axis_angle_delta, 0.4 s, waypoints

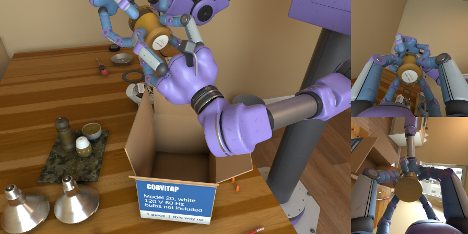R 699 -192 459, -2 93 -38, 71 28 65, 87, tips 0 -53 179, 54 0 179, 0 53 179, -53 0 179. L 703 -144 442, -10 -95 31, -39 32 86, 61, tips 0 39 177, 39 -1 177, 0 -42 177, -42 0 177. Camera 1028 312 678, -50 -59 -64, -77 64 1

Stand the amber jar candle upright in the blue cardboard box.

right position: 0.0 0.3 -0.1; rotation: -0.25 0.97 -0.02 1.4; gripper: 8.5; thumb: 0.0 0.3 0.0; index: -0.3 0.0 0.0; middle: 0.0 -0.3 0.0; ring: 0.3 0.0 0.0
left position: 0.0 0.0 0.1; rotation: -0.99 0.08 0.08 0.1; gripper: 4.6; thumb: 0.0 -3.5 -1.9; index: -4.7 0.0 -3.0; middle: 0.0 4.9 -3.0; ring: 4.9 0.1 -3.0
